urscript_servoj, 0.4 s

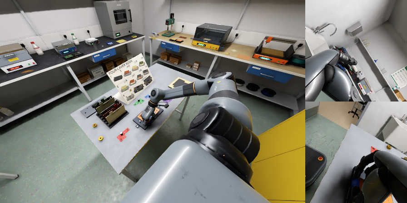R joints 23 81 -60 89 -53 54 83, 400 -306 27, -11 -1 -99, 7 100 -2, 7, tips 17 29 106, 25 62 109, 6 44 70, -13 40 63. L joints -28 12 70 122 -70 55 -142, 297 521 451, 83 -53 15, -54 -84 1, 96, tips 17 13 122, 29 -106 123, 6 -107 125, -18 -107 121. Torso joints 760. Base. Head -44 47. Camera 107 -56 664, 49 -47 -73, -69 -72 0
servoj([0.4005, 1.4080, -1.0558, 1.5605, -0.9228, 0.9443, 1.4417]) # right
rq_move(237) # right
set_thumb([0.017, 0.029, 0.106]) # right
set_index([0.025, 0.062, 0.109]) # right
set_middle([0.006, 0.044, 0.070]) # right
set_ring([-0.013, 0.040, 0.063]) # right
servoj([-0.4841, 0.2030, 1.2233, 2.1295, -1.2198, 0.9519, -2.4781]) # left
rq_move(0) # left
set_thumb([0.017, 0.013, 0.122]) # left
set_index([0.029, -0.106, 0.123]) # left
set_middle([0.006, -0.107, 0.125]) # left
set_ring([-0.018, -0.107, 0.121]) # left
set_torso([0.760])
set_base([0.000, 0.000, 0.0000])
set_head([-0.7681, 0.8228])

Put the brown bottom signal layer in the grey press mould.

servoj([0.3697, 1.3859, -1.0445, 1.5397, -0.8903, 0.9227, 1.3945]) # right
rq_move(241) # right
set_thumb([0.018, 0.030, 0.106]) # right
set_index([0.025, 0.058, 0.107]) # right
servoj([-0.4827, 0.2054, 1.2217, 2.1258, -1.2208, 0.9514, -2.4785]) # left
set_base([0.000, 0.000, -0.0001])
